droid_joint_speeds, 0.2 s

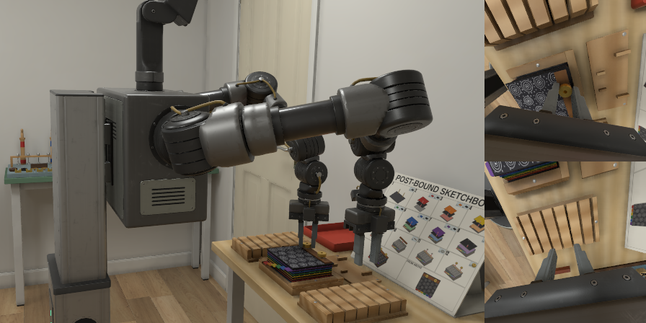R joints 108 33 -120 109 -66 8 74, 504 -254 129, 0 1 -100, 100 -1 0, 34. L joints 105 -4 -128 89 -50 15 -117, 514 21 75, 0 -1 -100, 86 -51 0, 24. Torso joints 737. Base. Camera -238 -1144 544, 41 89 -17, 91 -41 3

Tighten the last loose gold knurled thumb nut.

[0.00, 0.00, 0.00, 0.00, 0.00, 0.00, 0.00, 0.69, -0.01, -0.02, -0.02, -0.04, 0.01, 0.02, -0.10, 0.87, 0.000, 0.000, 0.000, 0.00]
